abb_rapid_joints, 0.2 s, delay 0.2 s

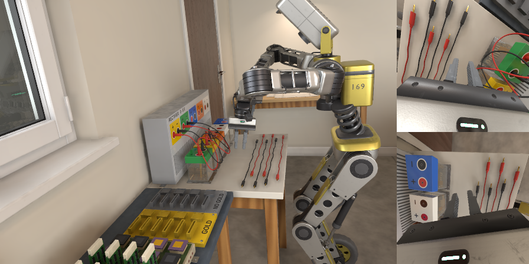R joints 108 41 -116 121 79 -86 -28, 407 -204 167, 22 -29 -93, -94 -32 -12, 22. L joints 102 44 -115 121 80 -78 1, 390 188 126, 13 15 -98, 96 21 16, 22. Torso joints 371. Base. Camera 144 1418 579, 31 -91 -29, -95 -29 -11
T_ROB_R: MoveAbsJ [108.2,41.2,-115.6,121.1,78.8,-85.7,-28.1], vmax, fine, tool0;
T_ROB_R: g_MoveTo 22.2;
T_ROB_L: MoveAbsJ [101.9,43.6,-114.9,120.6,79.5,-78.2,0.6], vmax, fine, tool0;
T_ROB_L: g_MoveTo 22.1;
Set_torso [370.7];
Set_base [0.0,0.0,0.0];

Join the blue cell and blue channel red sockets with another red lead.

T_ROB_R: MoveAbsJ [101.9,44.8,-121.2,121.3,76.2,-88.2,-17.3], vmax, fine, tool0;
T_ROB_L: MoveAbsJ [97.5,28.8,-117.6,114.9,82.5,-85.9,-0.3], vmax, fine, tool0;
Set_base [-0.1,0.0,0.0];
